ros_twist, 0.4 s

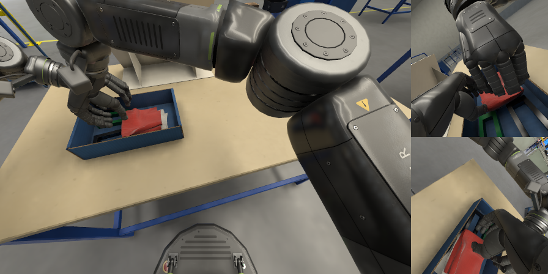R 461 242 100, 19 -18 -97, -27 94 -22, 29, tips 15 25 124, 21 69 125, 4 69 125, -12 70 122, -28 71 109. L 543 268 77, 2 -34 -94, -31 89 -33, 26, tips 15 -26 124, 21 -67 125, 4 -67 125, -13 -67 122, -27 -70 110. Base. Head 0 39. Camera 215 3 372, 57 0 -82, 0 -100 0

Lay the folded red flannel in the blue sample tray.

right_twist: {linear: {x: 0.015, y: -0.074, z: 0.080}, angular: {x: 0.13, y: 0.05, z: -0.06}}
right_gripper: {position: 0.034}
right_thumb: {thumb_x: 0.000, thumb_y: -0.003, thumb_z: 0.000}
right_index: {index_x: 0.000, index_y: 0.005, index_z: 0.000}
right_middle: {middle_x: 0.000, middle_y: 0.005, middle_z: 0.000}
right_ring: {ring_x: 0.000, ring_y: 0.003, ring_z: 0.000}
right_little: {little_x: 0.000, little_y: 0.004, little_z: 0.000}
left_twist: {linear: {x: -0.004, y: 0.015, z: 0.036}, angular: {x: 0.09, y: 0.02, z: 0.13}}
left_gripper: {position: 0.026}
left_thumb: {thumb_x: 0.000, thumb_y: 0.000, thumb_z: 0.000}
left_index: {index_x: 0.000, index_y: 0.000, index_z: 0.000}
left_middle: {middle_x: 0.000, middle_y: 0.000, middle_z: 0.000}
left_ring: {ring_x: 0.000, ring_y: 0.000, ring_z: 0.000}
left_little: {little_x: 0.000, little_y: 0.000, little_z: 0.000}
cmd_vel: {linear: {x: 0.000, y: 0.000}, angular: {z: 0.000}}
head: {pan: 0.00, tilt: 0.00}
